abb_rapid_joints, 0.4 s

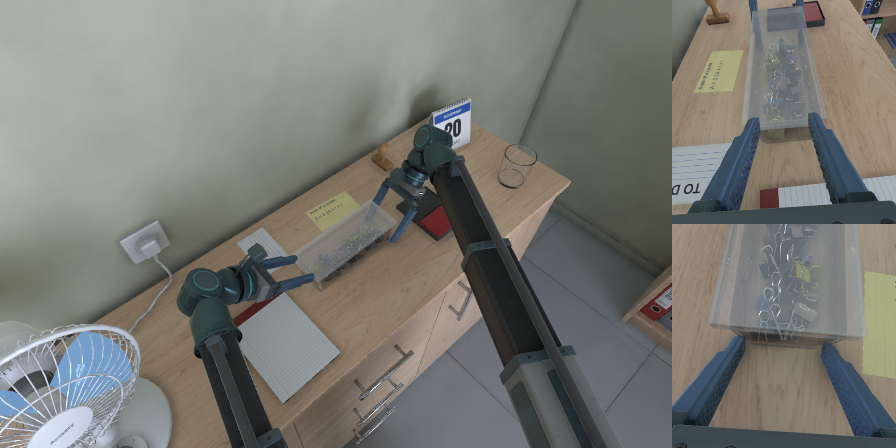R joints 30 181 181 32 -107 64, 710 -417 17, 0 58 -81, 100 0 0, 78. L joints -12 125 147 56 -80 96, 709 -172 80, 0 -84 -55, -100 0 0, 49. Torso joints 523. Camera 275 68 858, 48 -38 -79, -64 -77 -2
T_ROB_R: MoveAbsJ [30.3,180.9,180.9,31.7,-106.8,64.5], vmax, fine, tool0;
T_ROB_R: g_MoveTo 77.9;
T_ROB_L: MoveAbsJ [-12.2,125.3,147.4,56.1,-79.7,96.4], vmax, fine, tool0;
T_ROB_L: g_MoveTo 48.8;
Set_torso [523.2];

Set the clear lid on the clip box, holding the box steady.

T_ROB_R: MoveAbsJ [30.3,181.1,181.1,31.7,-106.8,64.4], vmax, fine, tool0;
T_ROB_R: g_MoveTo 71.2;
T_ROB_L: MoveAbsJ [-12.7,125.0,147.1,54.3,-79.2,97.1], vmax, fine, tool0;
T_ROB_L: g_MoveTo 38.9;
